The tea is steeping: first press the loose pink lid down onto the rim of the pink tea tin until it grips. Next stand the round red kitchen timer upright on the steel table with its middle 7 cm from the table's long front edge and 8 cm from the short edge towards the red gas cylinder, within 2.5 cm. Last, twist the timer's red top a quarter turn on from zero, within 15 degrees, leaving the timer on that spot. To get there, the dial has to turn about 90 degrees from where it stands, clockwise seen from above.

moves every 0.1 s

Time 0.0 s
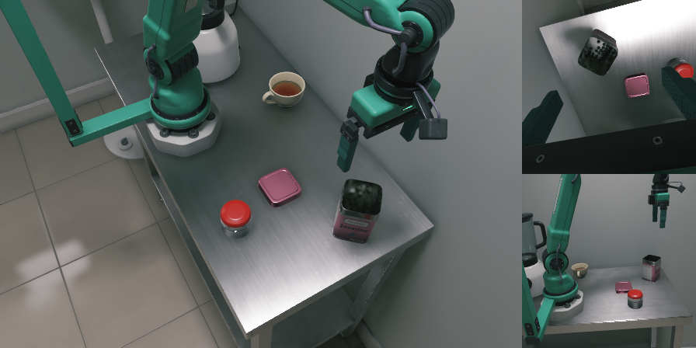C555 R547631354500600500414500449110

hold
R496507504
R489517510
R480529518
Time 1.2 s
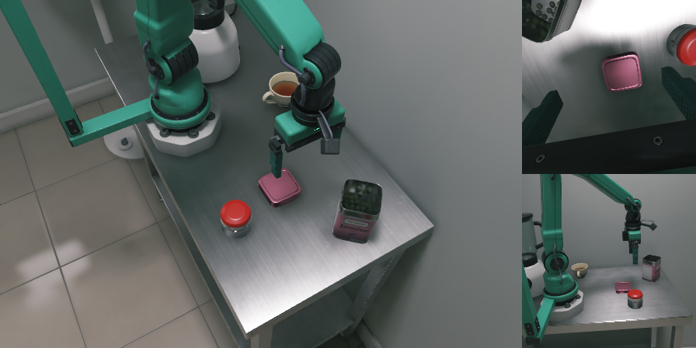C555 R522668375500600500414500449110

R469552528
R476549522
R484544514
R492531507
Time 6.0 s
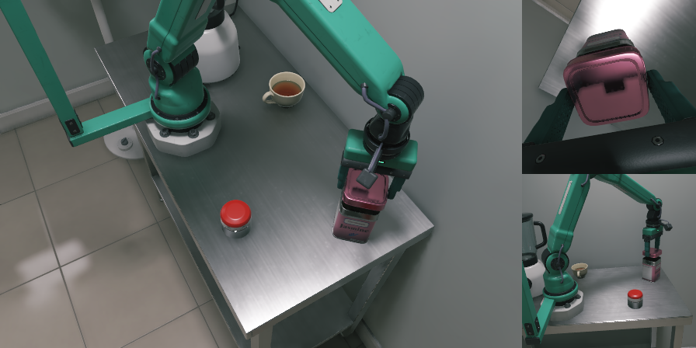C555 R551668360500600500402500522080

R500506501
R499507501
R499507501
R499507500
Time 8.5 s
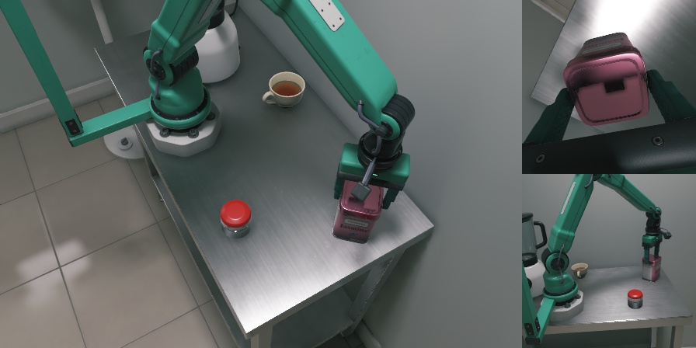C555 R551677361500600500402500522080

hold
R500499500
R500497500
R500487500
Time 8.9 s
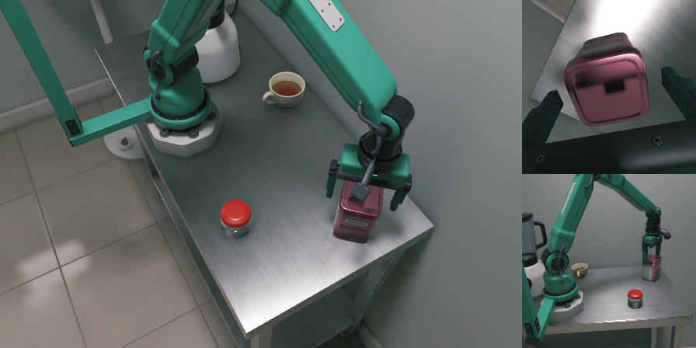C555 R551678361500600500402500522109

R498476500
R490464500
R478459500500499500500
R462468500500498500500
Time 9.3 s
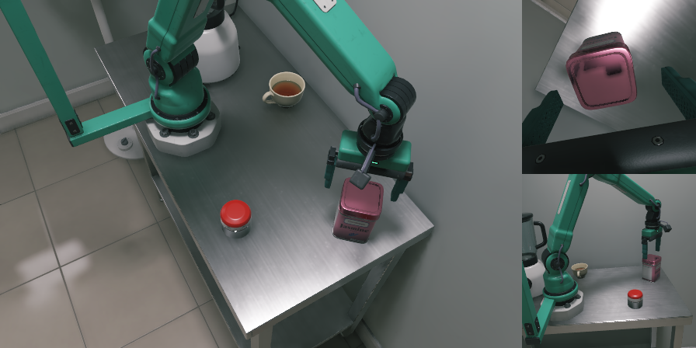C555 R549669361500600500402500521109

R448481500500497500500
R439493500500496501500
R436499500500496501500
R436505500501496501500
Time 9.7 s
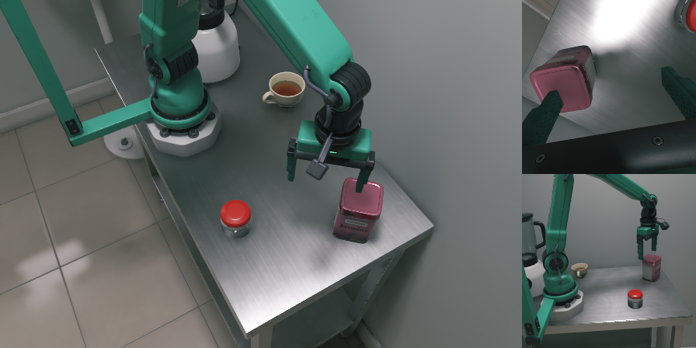C555 R532663360500600500402501518109

R437511500500497501500
R441520500500496500500
R444528500500496500500
R447534500500496500500
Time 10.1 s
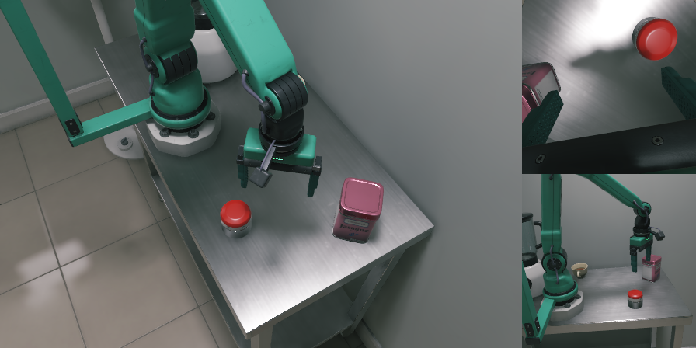C555 R511667359500600500401500513109

R451535500500497500500
R459531500500497500500
R468525500
R480516500
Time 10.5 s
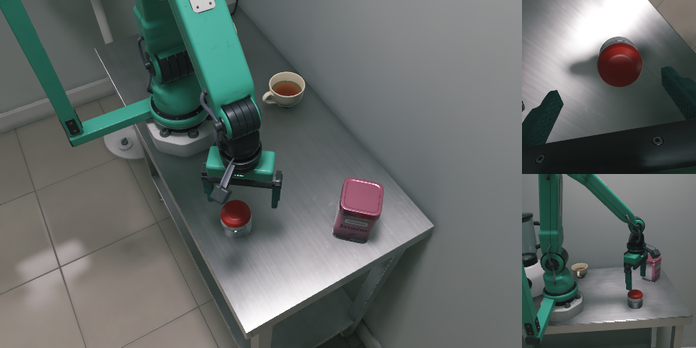C555 R494679359500600500400500509109

hold
hold
hold
hold
R500509500
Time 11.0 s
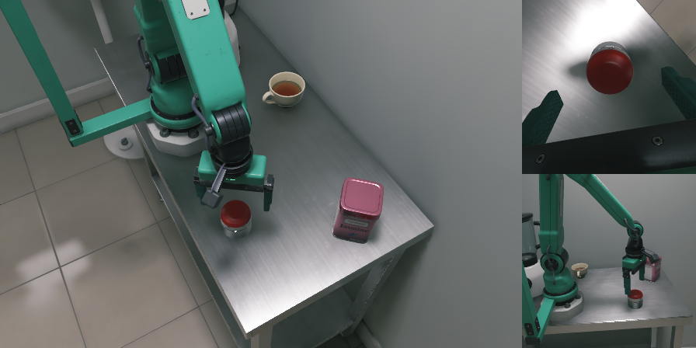C555 R491681359500600500400500509109

R500518500
R500528500
R500533500
R500533500
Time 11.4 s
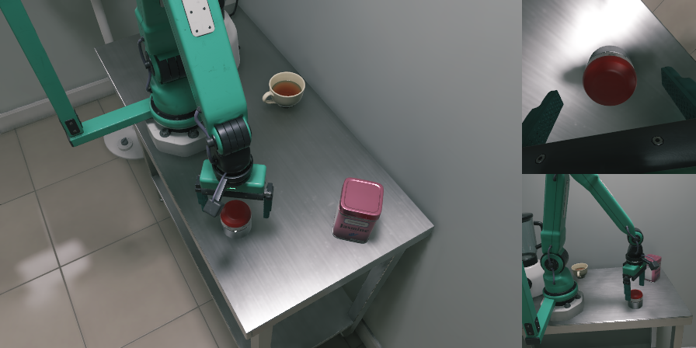C555 R491689359500600500400500509109

R500530500
R500523501
R500516501
R500509500
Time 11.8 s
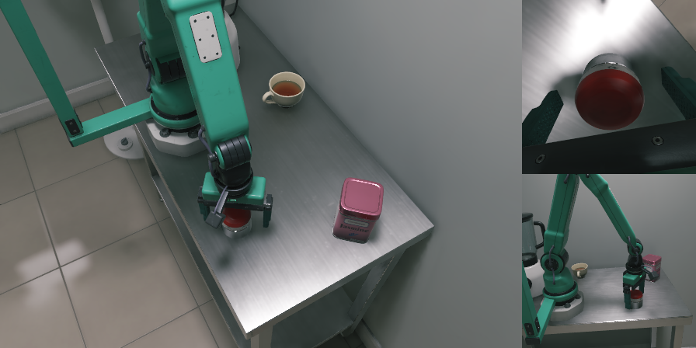C555 R491698359500600500400500509109

hold
hold
R500500500500500500460
R500500500500500500460
